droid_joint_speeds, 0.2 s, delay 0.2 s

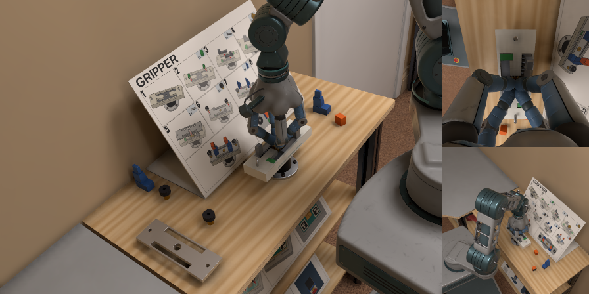R joints 55 -87 14 126 -1 40 69, 416 29 86, 0 1 -100, 80 -60 -1, 5, tips 0 -13 153, 11 0 153, 0 11 152, -11 0 152. Torso joints 586. Base. Camera -123 581 722, 62 -46 -64, -68 -72 -14

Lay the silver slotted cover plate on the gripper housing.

[-0.20, -0.02, -0.15, -0.18, 0.03, 0.32, 0.21, 0.75, 0.000, -0.050, 0.004, 0.054, 0.000, 0.008, 0.000, 0.053, 0.006, -0.054, 0.000, 0.007, 0.000, 0.000, 0.000, 0.00]
